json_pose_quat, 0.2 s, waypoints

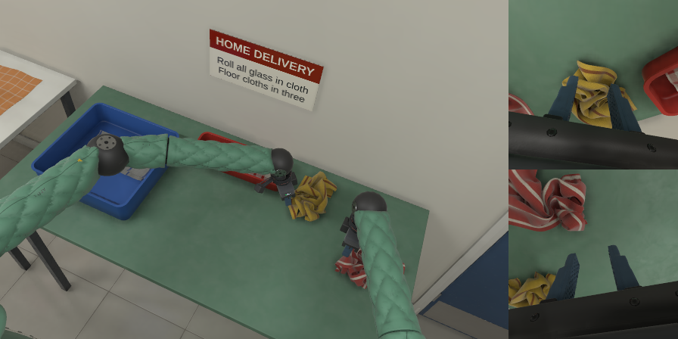R 820 -518 1051, 0 0 -100, -100 -1 0, 39. L 947 -262 964, 17 -18 -97, 73 68 0, 39. Camera 115 -472 2140, 58 24 -78, 47 -88 8
{"right": {"position": [0.820, -0.518, 1.051], "rotation": [0.001, 0.709, -0.705, 0.002], "gripper": 0.039}, "left": {"position": [0.947, -0.262, 0.964], "rotation": [0.116, 0.394, 0.910, -0.049], "gripper": 0.039}}

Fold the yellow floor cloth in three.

{"right": {"position": [0.821, -0.538, 1.051], "rotation": [0.002, 0.709, -0.705, 0.003]}, "left": {"position": [0.963, -0.285, 0.931], "rotation": [0.114, 0.407, 0.905, -0.047]}}
